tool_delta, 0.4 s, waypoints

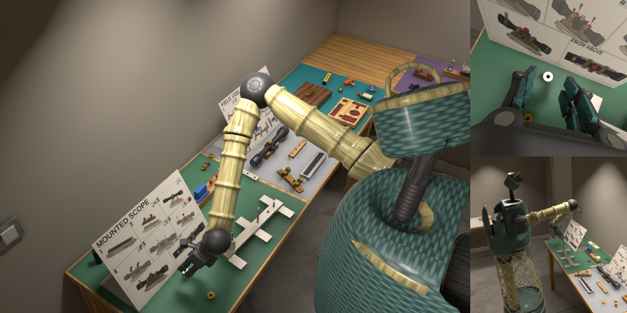R -144 1234 829, -42 88 23, 48 0 88, 52. Base. Camera 1347, 1 66 75, 100 -1 0

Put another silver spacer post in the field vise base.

R486501585
